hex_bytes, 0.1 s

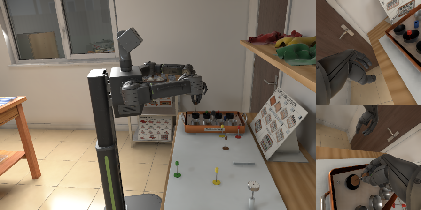R 223 556 1504, 0 100 0, 85 0 52, 7, tips 13 30 105, 20 50 105, 5 49 105, -8 35 49, -18 34 44. L 291 546 1673, 0 100 -1, -100 0 -3, 28, tips 12 -19 105, 20 -59 105, 6 -59 106, -8 -34 55, -18 -33 50. Base. Camera 709, -2 35 94, 100 6 0

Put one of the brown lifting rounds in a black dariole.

8027F68388047EC800FFF800800800800800800800800800800800800800800800800800800800800800A8D800800800800800800800800800800800800800800800800800800
